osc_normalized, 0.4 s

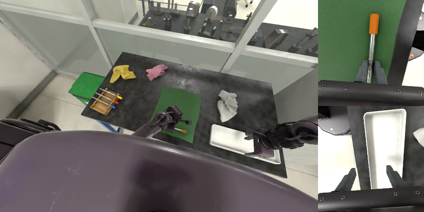R 329 -389 933, 0 0 -100, 100 -4 0, 71. L 367 6 814, 0 0 -100, -100 6 0, 15. Base. Head 15 62. Camera 116 14 1558, 45 12 -88, 26 -97 0

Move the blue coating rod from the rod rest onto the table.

[0.000, 0.000, 0.000, 0.000, 0.000, 0.000, -0.29, -0.002, -0.001, 0.033, 0.000, 0.000, 0.000, 0.73, 0.000, 0.000, 0.000, 0.000, 0.000]
